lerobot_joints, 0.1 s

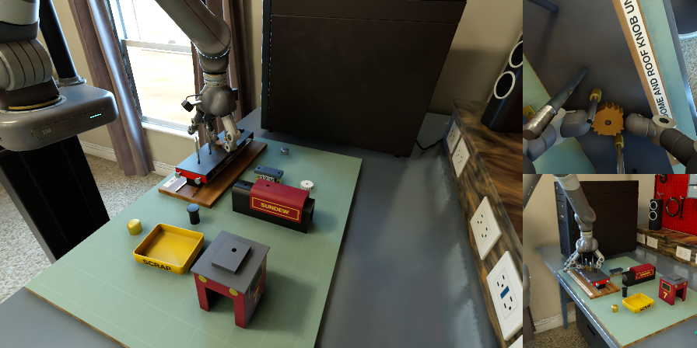R joints -11 28 27 116 -32 47 -124, 456 272 82, 0 0 -100, -96 29 0, 34, tips 0 -31 158, 30 120 161, 0 26 160, -30 125 157. Torso joints 772. Base. Camera 938 -273 456, -44 71 -55, 84 54 2
{"j1.pos": -11.4, "j2.pos": 28.1, "j3.pos": 27.4, "j4.pos": 115.6, "j5.pos": -32.2, "j6.pos": 47.3, "j7.pos": -124.2, "grip.pos": 22, "thumb_x.pos": 0.0, "thumb_y.pos": -31.3, "thumb_z.pos": 158.1, "index_x.pos": 30.3, "index_y.pos": 119.9, "index_z.pos": 161.2, "middle_x.pos": 0.0, "middle_y.pos": 25.6, "middle_z.pos": 160.0, "ring_x.pos": -30.3, "ring_y.pos": 124.7, "ring_z.pos": 156.9, "t1.pos": 771.9, "forward.pos": 0.0, "left.pos": 0.0, "turn_left.pos": 0.0}

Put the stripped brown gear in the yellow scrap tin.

{"j1.pos": -11.5, "j2.pos": 28.2, "j3.pos": 27.3, "j4.pos": 115.6, "j5.pos": -32.3, "j6.pos": 47.1, "j7.pos": -124.0, "grip.pos": 12, "thumb_x.pos": 0.0, "thumb_y.pos": -26.6, "thumb_z.pos": 156.5, "index_x.pos": 30.3, "index_y.pos": 119.9, "index_z.pos": 161.2, "middle_x.pos": 0.0, "middle_y.pos": 21.8, "middle_z.pos": 158.4, "ring_x.pos": -30.3, "ring_y.pos": 119.2, "ring_z.pos": 161.4, "t1.pos": 771.8, "forward.pos": 0.1, "left.pos": 0.0, "turn_left.pos": 0.0}
